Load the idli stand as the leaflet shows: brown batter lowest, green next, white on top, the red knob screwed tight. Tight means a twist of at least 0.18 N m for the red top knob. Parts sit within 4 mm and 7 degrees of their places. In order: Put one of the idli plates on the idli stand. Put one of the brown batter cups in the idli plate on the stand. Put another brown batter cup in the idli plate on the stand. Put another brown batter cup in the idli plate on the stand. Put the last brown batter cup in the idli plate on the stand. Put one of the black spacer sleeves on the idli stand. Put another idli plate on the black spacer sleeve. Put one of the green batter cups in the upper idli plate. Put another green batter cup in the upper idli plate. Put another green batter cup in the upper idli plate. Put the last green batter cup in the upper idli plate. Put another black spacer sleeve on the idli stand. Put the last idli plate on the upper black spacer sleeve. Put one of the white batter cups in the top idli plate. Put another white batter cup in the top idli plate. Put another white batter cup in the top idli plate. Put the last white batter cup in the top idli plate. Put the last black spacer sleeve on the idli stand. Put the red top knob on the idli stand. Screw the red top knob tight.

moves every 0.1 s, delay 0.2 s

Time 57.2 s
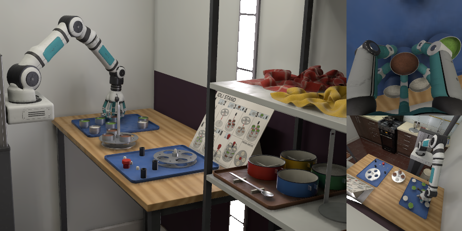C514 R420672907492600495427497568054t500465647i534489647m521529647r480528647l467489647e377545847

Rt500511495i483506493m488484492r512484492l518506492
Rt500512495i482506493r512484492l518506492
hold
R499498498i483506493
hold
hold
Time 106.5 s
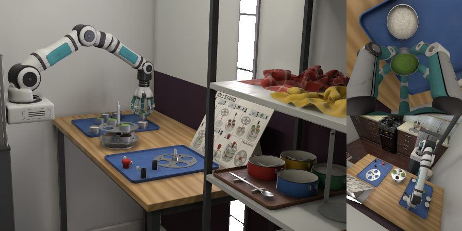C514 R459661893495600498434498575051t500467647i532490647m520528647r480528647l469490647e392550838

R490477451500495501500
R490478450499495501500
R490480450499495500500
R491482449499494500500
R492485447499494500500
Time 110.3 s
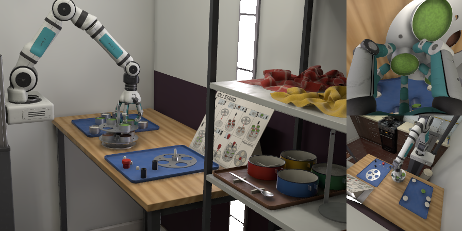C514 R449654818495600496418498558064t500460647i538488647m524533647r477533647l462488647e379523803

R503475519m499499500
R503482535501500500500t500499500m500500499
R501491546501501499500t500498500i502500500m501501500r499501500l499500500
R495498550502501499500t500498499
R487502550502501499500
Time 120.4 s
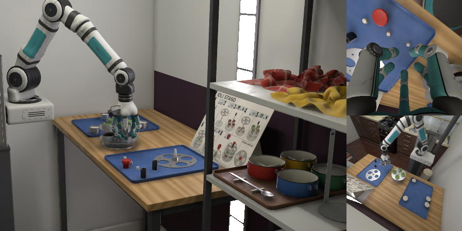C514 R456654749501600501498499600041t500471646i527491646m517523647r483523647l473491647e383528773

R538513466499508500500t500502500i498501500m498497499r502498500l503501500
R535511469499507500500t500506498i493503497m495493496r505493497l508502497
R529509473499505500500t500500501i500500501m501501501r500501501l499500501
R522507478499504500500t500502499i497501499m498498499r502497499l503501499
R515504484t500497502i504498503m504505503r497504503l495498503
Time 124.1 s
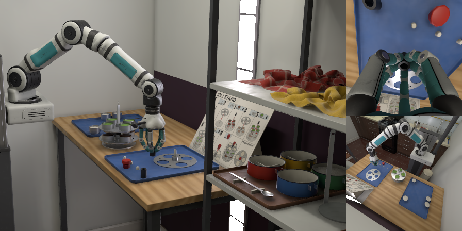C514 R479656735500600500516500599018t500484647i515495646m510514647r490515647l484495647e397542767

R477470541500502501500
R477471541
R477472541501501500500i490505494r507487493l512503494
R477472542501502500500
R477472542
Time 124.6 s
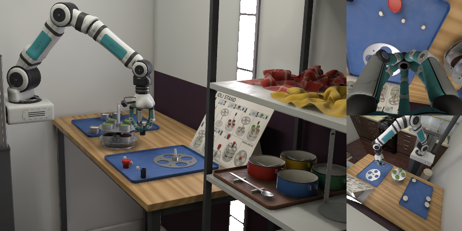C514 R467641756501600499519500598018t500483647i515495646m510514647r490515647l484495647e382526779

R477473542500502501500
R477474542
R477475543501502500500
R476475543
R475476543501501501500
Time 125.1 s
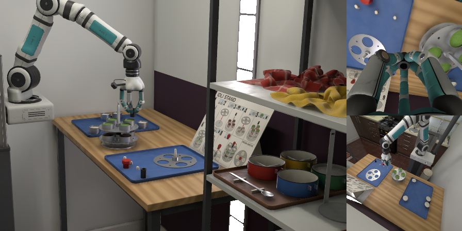C514 R455627779501600499522501597018t500483647i515495646m509514647r489514647l483494647e365516788

R476478543501501501500
R477482542501502501500t500511494r508487491
R479486539
R482493533
R485499527501501500500
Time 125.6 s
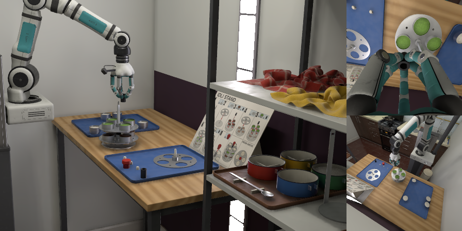C514 R442617801500600500525500597018t500483647i515495646m509514647r489514647l483494647e349512793

R491504517
R495507508
R498505502
Ri491504495m493488493r508487492l511504494
hold
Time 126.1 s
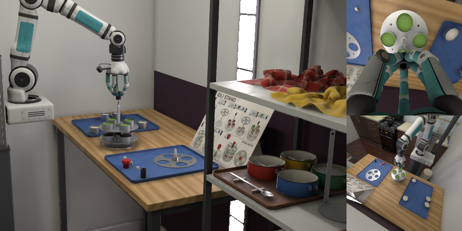C514 R437619810500600500526500597018t500483647i515495646m509514647r489514646l483494647e347511794

hold
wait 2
R500500498
hold
R500500499
hold
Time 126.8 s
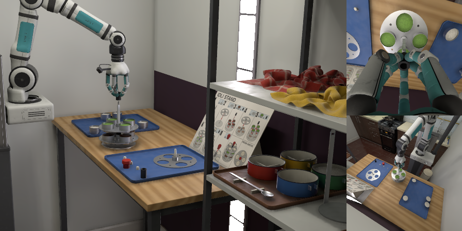C514 R437619810500600500526500597018t500483647i515495646m510513647r489514646l483495647e347511794

hold
R499505499
R499510498
R499512498
R499512499
R500512500
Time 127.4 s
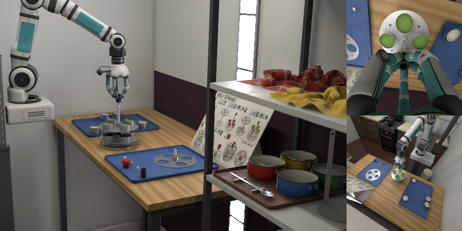C514 R437622809500600500526500597018t500483647i515495646m510513647r489514646l483495647e349512794

R499513499t499512493i492505495r508486491l511502494
R499520499
R499526499
R500530499
R500531499
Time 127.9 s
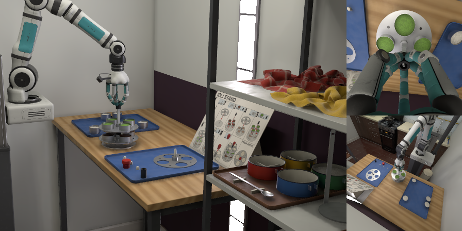C514 R437632810500600500526500597018t500483647i515495646m510514647r489514646l484494647e354513795

R499528499
R499522499
R499515499
R499510499499500500500t499509496i494503497m494491495r506489494l508502497
R499505499t500503499i498501499m498497498r502496498l503501499
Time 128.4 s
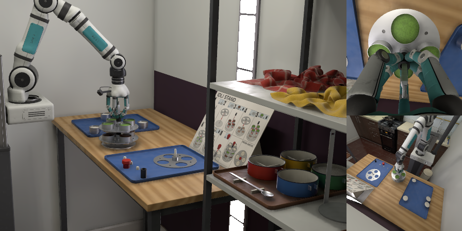C514 R437646810500600500526500597018t500483647i515495646m510514647r489514646l484494647e362515796

R500501500500500500500t500499500i501500500m500501500r500501500l499500500
hold
Ri501500500m500501500r500501500
Rt500499500m501501500r499501500l499500500
R499500499t500497500i503499500m502502500r498502500l497499500
Rt500493499i507498499m505506499r496505499l493498499
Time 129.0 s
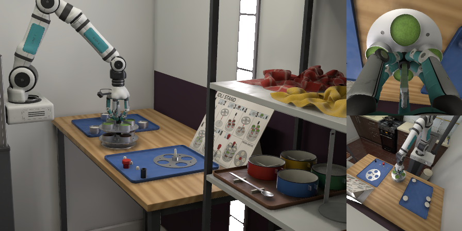C514 R437647810500600500526500597022t500481647i517494647m511515648r489516647l482494647e364516797

Rt500493499
Rr498503500
Ri503499501l498499501
hold
hold
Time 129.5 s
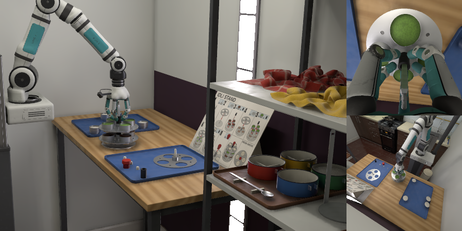C514 R437647810500600500526500597036t500474646i524492646m515521647r485521646l475492646e364516797

hold
R499485499
R499469499
R500456498
R502451497i501500500r499501500l499500500
R509452492
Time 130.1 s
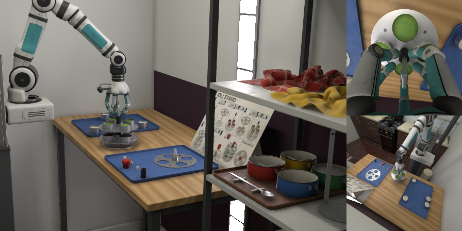C514 R437636809500600500526500597036t500473646i525492647m516521647r485521646l475492647e356513796

R516460486500501500500
R526478478
R535497472500502500500
R538512469500502501500
R538519469500502500500
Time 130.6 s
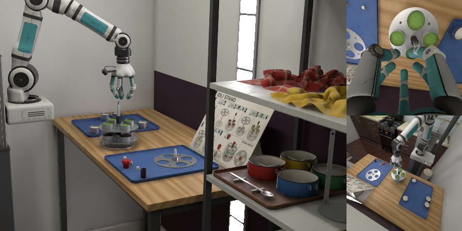C514 R448621801500600500527500596037t500473646i526492647m516521647r484522646l474491647e357513794

R537523469500502499500
R535525470500503499500
R534526470
R534527470499502499500
R534528470499503499500
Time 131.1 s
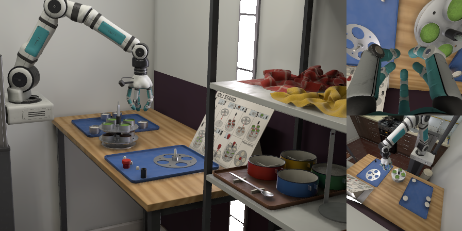C514 R468633785499600501531500595037t500473646i526492647m516521647r484522646l474491647e379523789

R533528471500503499500
R532528470500503499500
R532528469
R531529469499502499500
R530529470499503499500
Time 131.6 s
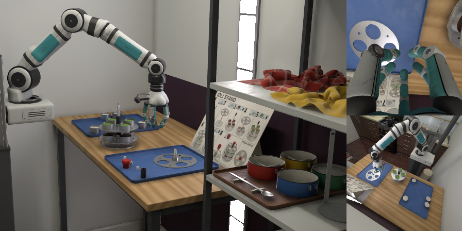C514 R487648769499600500536500593037t500473646i526492647m516521647r484522646l474491647e398538782

R528528472
R525526474500502499500
R520523479
R515519484
R509514491
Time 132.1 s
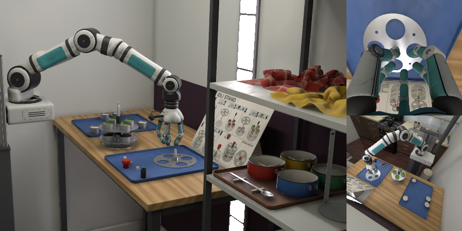C514 R502663755499600500539500592037t500473646i526492647m516521647r484522646l474491647e411558775

R504510496499501499500
R501505499
hold
hold
hold
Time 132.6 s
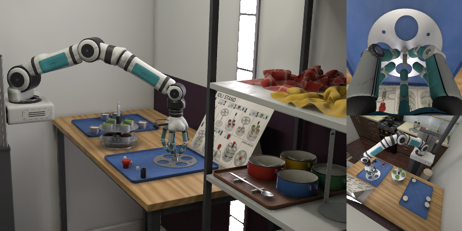C514 R505668752500600500540500592037t500473646i526492647m516521647r484522646l474491647e413564773

hold
hold
R498498502
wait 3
R499506501
R499514501
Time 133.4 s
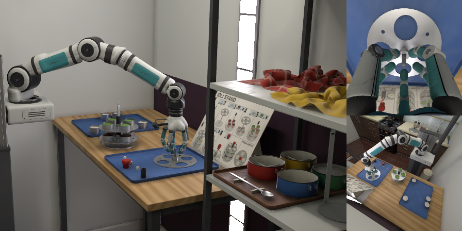C514 R504668753500600500540500592037t500473646i526492647m516521647r484522646l474491647e413564774

R499517501
R499514500t500501501i498501500m499498500r501499500l503501500
R498510500t500504501i495502500m497496500r503496500l506502500
R499506500i494502500m497496500
R499502501t500506500i494502500m497496500r503496500l506502500
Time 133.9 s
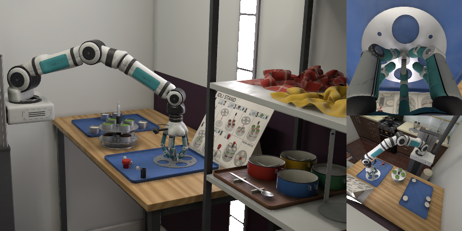C514 R504675753500600500540500592036t500474647i525492647m515521647r484521646l475492647e415568773

Rt500506500i494502500m497496500r503496500l506502500
Rt500506500i494502500m497496500r503496500l506502500
R499499500t500501499i496501499m497495500r503496500l501500499
Rt500503499m498498499r501499500l504501498
Rt500509496i489503494m494492494r506493495l512504494
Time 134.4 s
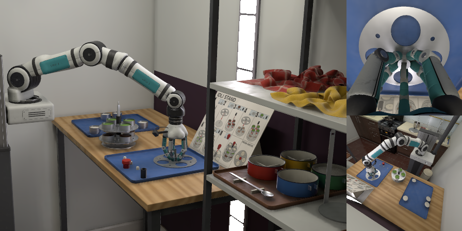C514 R504676753500600500540500592023t500481648i518495648m512516648r488516647l481494648e415568773

R499497500t500515493i481506489m490486489r510487490l520506489
R499482500t500515492i480506488m489484489r511485489l521507488
R499463501i480506488m489484489l521506488
R498448501t500516491i478507486m488482487r511483488l523506486
R497443502m487482487r512483488
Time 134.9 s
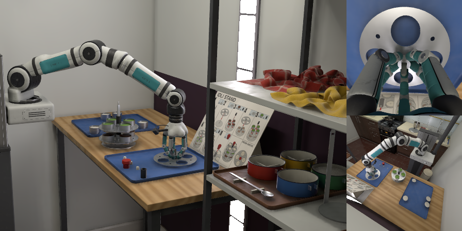C514 R505669753500600500540500592020t500482647i517495647m511515647r489515646l482495647e413564774

R493443505
R487446511501498501500
R477453519
R469461527500498500500
R463469532500497500500
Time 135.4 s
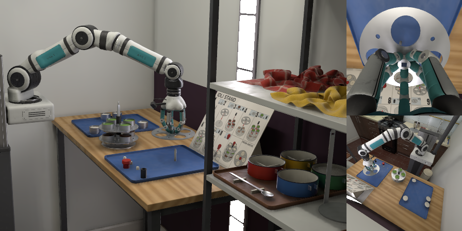C514 R499642757500600500538500592020t500482647i517495647m510515646r489515646l483495647e404547777

R460474534500497500500
R459478534500498501500
R459480535500498501500l524505486
R459481535500497501500
R458482536500497500500
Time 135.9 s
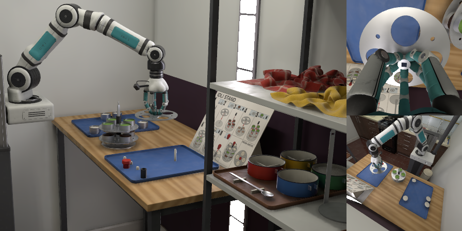C514 R479629775500600500534500594020t500482647i517495647m510515646r489515646l483495647e385527786

R458483536501497500500
R458483535501497501500
R459484535500498501500
R459485536500498501500
R459487535501498501500
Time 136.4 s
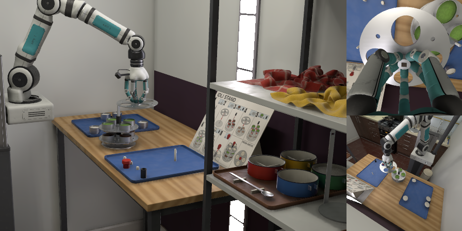C514 R457620794501600499529500596020t500482647i517495647m510515646r489515646l483495647e363515792

R461490532501498501500
R469499526500498500500
R477508519
R488513510501499501500
R496513503
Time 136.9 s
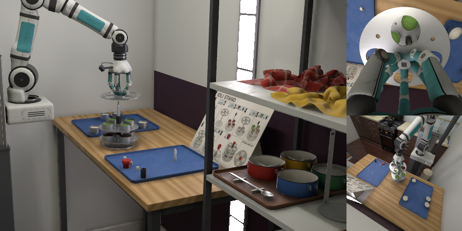C514 R438618809501600499526501596020t500482647i517495647m510515646r489515646l483495647e347511794

R500509500m488482487r511482488l524504486
hold
hold
R499498499
hold
hold
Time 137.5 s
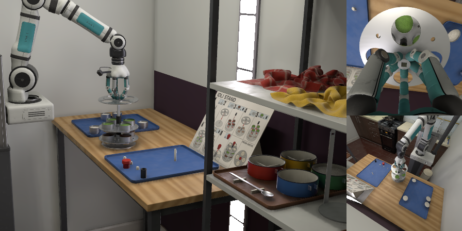C514 R437622810500600500526500597020t500482647i517495647m510515646r489514646l483495647e349512794

R500499498
R500499497
hold
hold
hold
R499499499499500500500
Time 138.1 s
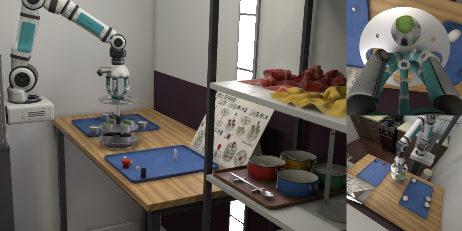C514 R437622810500600500526500597020t500482647i517495647m510515646r489514646l483495647e349512794

R499500499498499500500
R499502500498499499500
R500503499
R499504499m489482487
R499505499
R499505499
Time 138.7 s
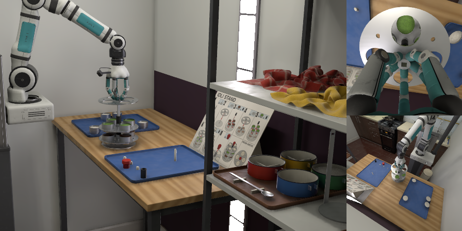C514 R438623810501600498525502597020t500482647i517495647m510515646r489514646l483495647e349512795

R499505499
R499505499
R499505499
R499504499
R500504499
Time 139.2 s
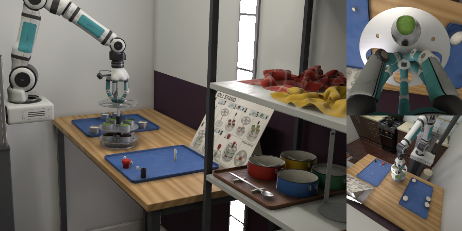C514 R437627810501600498525502597020t500482647i517495647m511515646r489514646l483495647e351512795

R500504499
R500505499
R499505499
R499505499
R499503499
